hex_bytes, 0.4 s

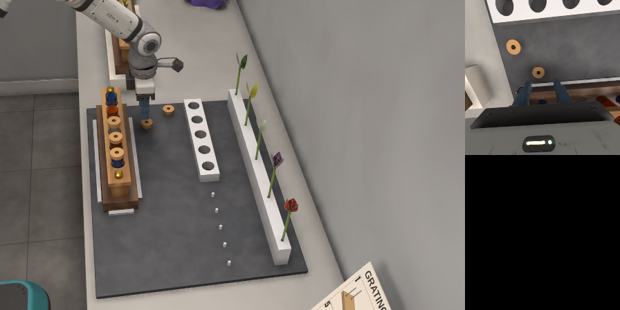R -140 1065 1227, 0 100 0, 20 0 -98, 46. Base. Camera 1154, 7 70 71, 100 -9 0

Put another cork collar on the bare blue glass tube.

8427A791D80080080095A800800800
